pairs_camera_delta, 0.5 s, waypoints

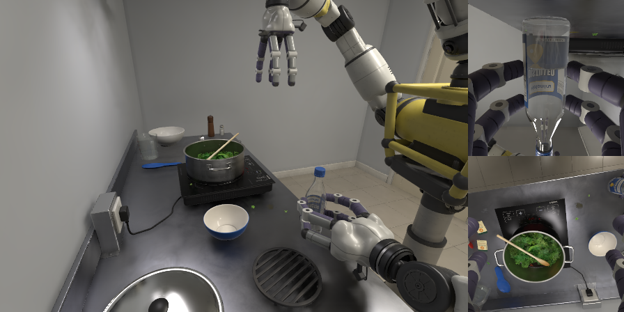R 156 -307 876, 1 93 37, 16 37 -92, 201, tips 29 -113 235, 29 113 235, -29 113 235, -29 -113 235. L 265 170 715, -28 -21 94, -96 12 -26, 57, tips 30 40 234, 29 -42 234, -29 -43 234, -29 40 234. Camera 526, -1 -93 -37

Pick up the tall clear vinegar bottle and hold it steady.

R: position x=+1 y=+55 z=-43 rotation rx=-2.7 ry=+0.4 rz=+1.4 grip=-39 thumb thumb_x=+0 thumb_y=+17 thumb_z=-1 index index_x=+0 index_y=-24 index_z=-1 middle middle_x=+0 middle_y=-24 middle_z=-1 ring ring_x=+0 ring_y=+24 ring_z=-1 | L: position x=-14 y=-15 z=-14 rotation rx=-2.4 ry=-0.5 rz=+1.0 grip=-15 thumb thumb_x=+0 thumb_y=-25 thumb_z=-8 index index_x=+0 index_y=+38 index_z=-14 middle middle_x=+0 middle_y=+39 middle_z=-13 ring ring_x=+0 ring_y=-37 ring_z=-14
